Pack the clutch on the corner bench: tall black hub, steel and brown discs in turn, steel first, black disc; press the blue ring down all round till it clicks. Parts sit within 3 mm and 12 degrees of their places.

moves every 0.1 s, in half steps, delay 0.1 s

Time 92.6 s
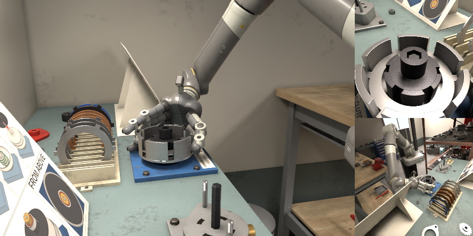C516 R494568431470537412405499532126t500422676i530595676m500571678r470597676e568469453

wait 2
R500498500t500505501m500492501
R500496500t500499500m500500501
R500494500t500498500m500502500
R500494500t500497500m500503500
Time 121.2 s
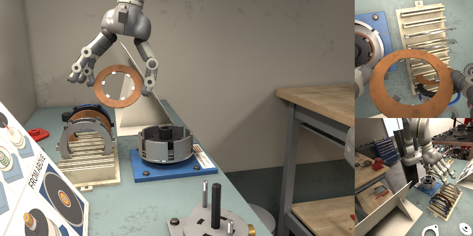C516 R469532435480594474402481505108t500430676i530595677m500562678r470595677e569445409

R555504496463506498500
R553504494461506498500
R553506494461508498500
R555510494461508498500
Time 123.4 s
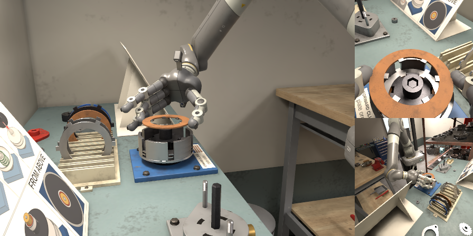C516 R494554432472543414405500531108t500430676i530595677m500562678r470594677e565459438

R499512498502498501500
R498516499
R498514499
R500512500
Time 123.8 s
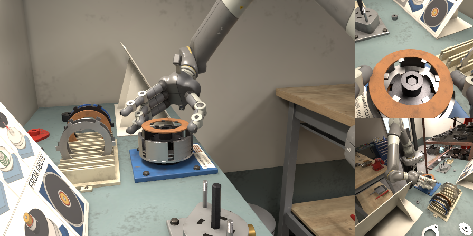C516 R494557431473543414405499530108t500430676i530595677m500562678r470594677e564460439

R502508501
R500506500
hold
hold
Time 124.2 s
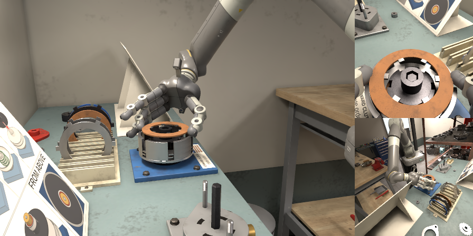C516 R494558431473543414405499530108t500430676i530595677m500562678r470594677e564461439

hold
R500498500t500506500m500491500
R500496500t500499500m500499500
R500494500t500498500m500501500
Rt500497500m500503500
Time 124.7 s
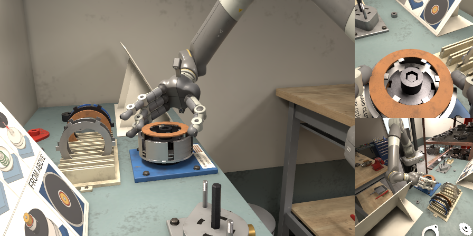C516 R494558431473543414405499530112t500428676i530595677m500563678r470594677e564461439

R500498500t500497501m500504500
Rt500494501i500509496m500509500r500509496
Rt500494500i500517491m500511500r500517491
Rt500496500i500521487r500523486
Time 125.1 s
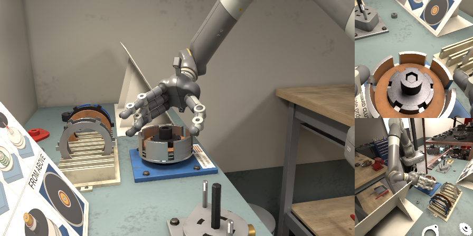C516 R494557431473543414405499530127t500423677i530606671m500573678r470606671e564460439

R500498500t500500499i500517488r500519487
R502492501i500514489r500512491
R502484501502500501500t500494500m500507500r500508493
R501464498508498500500t500490500i500506495m500510500
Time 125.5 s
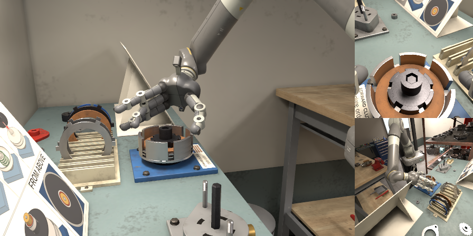C516 R494555432473544415405499530136t500420676i530622659m500579678r470622659e565459438

R499444498515496498500
R491432495523494498500r500502498
R483432493532494498500
R468442487534492499500
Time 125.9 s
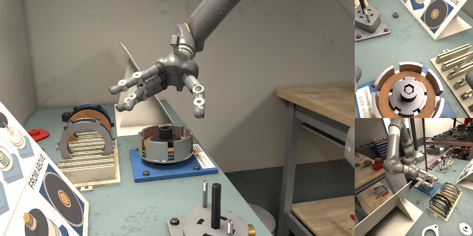C516 R492542431476558422404495526149t500413676i530625657m500585678r470624657e571450428

R457456484534492499500
R446474483536492497500
R446486483536492497500
R447494481535492499500
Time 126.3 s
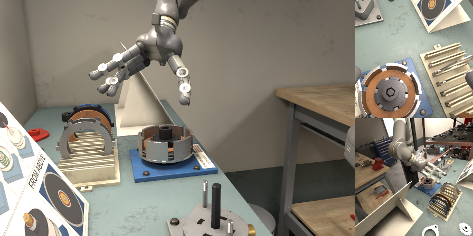C516 R480536427482579442402490517149t500413676i530625657m500585678r470624657e570446418

R446496483535492499500
R447496481535492499500
R447498481535492499500
R449498482537492500500
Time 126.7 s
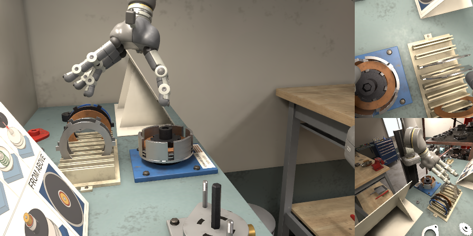C516 R469536424486592464401488507149t500413676i530625657m500585678r470624657e566447410

R449498482537492500500
R448498480535492499500
R448500480536492497500
R449502482536492497500
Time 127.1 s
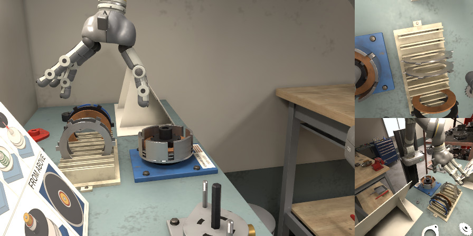C516 R457535420489599490401489498149t500413676i530625657m500585678r470624657e559450401

R453500483535492499500
R463500484537492500500
R475504487537492500500
R486512490536492497500
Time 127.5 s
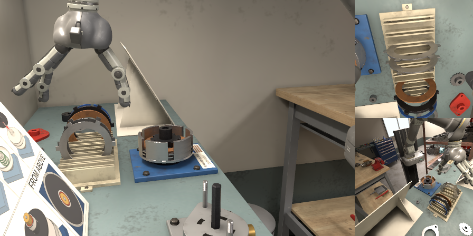C516 R450536417489598516401491489149t500413676i530625657m500585678r470624657e554454392

R495522495536492497500
R500542494535492499500
R502556494535492499500
R503558497532492498500e490520445
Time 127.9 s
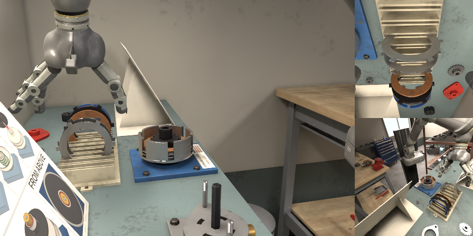C516 R449544417489592538402495482149t500413676i530625657m500585678r470624657e552456381

R503552497525494499500
R502532499515496500500
R500516500506498500500
R501506502
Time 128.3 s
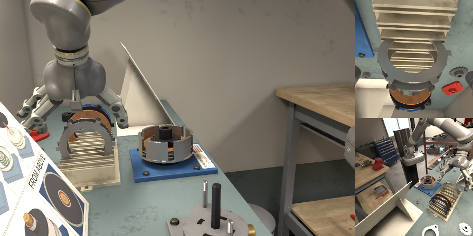C516 R449551417488586549402498479149t500413676i530625657m500585678r470624657e551460374

hold
hold
hold
R500514500t500503500m500497500
R501530498t500504501i500499500m500495502r500499501
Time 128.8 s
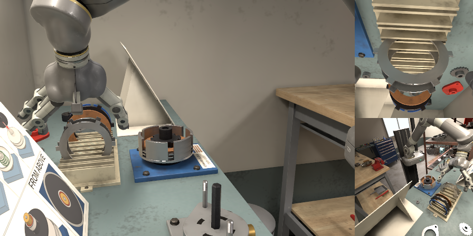C516 R449553416488586549402498479148t500413676i530625657m500585678r470624657e551460374

R500544500t500502500i500500499m500498500r500501500
R500548500501500498500t500502501i500499500m500496501r500499501
R500536500t500502500i500502499m500499499r500500499
R500518500t500510499m500492499r500499500
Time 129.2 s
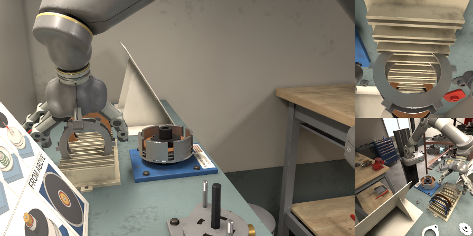C516 R449562416489586549402500479141t500416677i530624657m500580679r470622659e548463373

Rt500510499m500491499
R502500501t500509499m500490499
Rt500497500i500499501m500499500
Rt500500502i500497503m500493502r500503497
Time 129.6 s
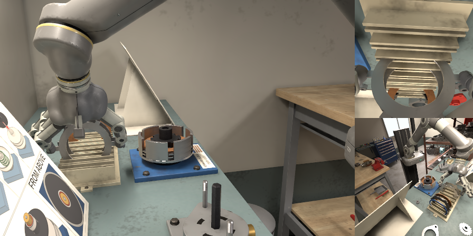C516 R449563416489586549402500479128t500423676i530625657m500574677r470619662e547463373

Rt500505502i500493506m500487503r500499501
R500500500t500508503i500492507m500485503r500495504
R500500500t500511501i500492507m500484501r500494505
R500496500t500512501i500492506r500493505
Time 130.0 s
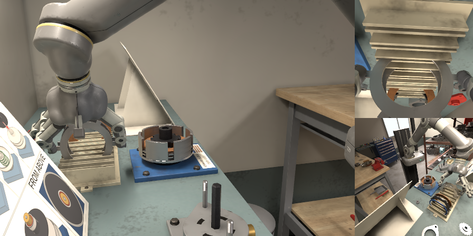C516 R449562416489586549402500479126t500422677i530617663m500571679r470615665e547463373

R500486500i500492506r500494504
R500464500i500493505
R500440500i500494504
R500418500i500497502m500483502r500502498
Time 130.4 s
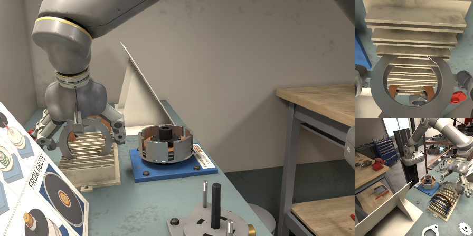C516 R449557416489586549402499479126t500423676i530610669m500572678r470605672e550461374

R500406500498502501500
R504408501487504501500t500510502i500498501
R507420506479506501500
R517446513471508500500
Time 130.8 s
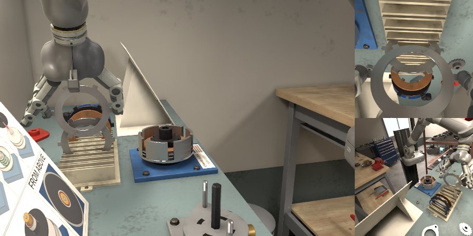C516 R450536416489590542402497481126t500423676i530606671m500572678r470602674e554455379

R529470514465510501500i500497502
R539486517462510502500
R547496519462510502500
R549500519462510502500i500499500m500484501
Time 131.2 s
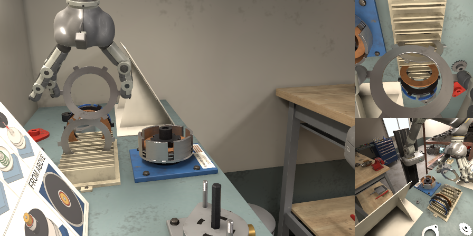C516 R458532419490598517401492490126t500422676i530603673m500571679r470602674e561449390

R549500518462510502500
R551500520462510502500
R551500520462508502500i500497501
R549500519463508500500
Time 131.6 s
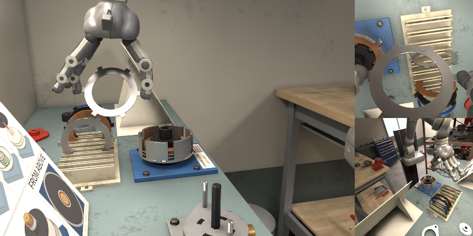C516 R469532423488599489401488499126t500422676i530602673m500571678r470602674e569444399

R549502518463510500500i500496502
R549504518462510502500i500495502
R551502520462510502500
R551504520463510500500
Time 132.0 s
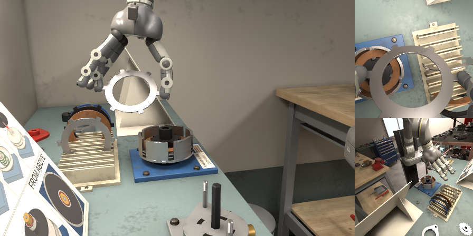C516 R480532426485592463401488510126t500422676i530596676m500571678r470602674e574442407

R549510518463510500500
R549522518463508500500
R547534517462508502500
R539544517462510502500
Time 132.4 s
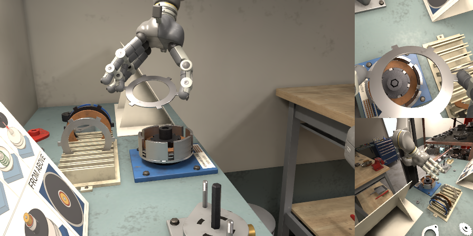C516 R490536430481578440402491520126t500422676i530595676m500571678r470602674e575443415

R530550512465510501500
R517554507465508501500
R507554504465508501500
R503548505471508500500
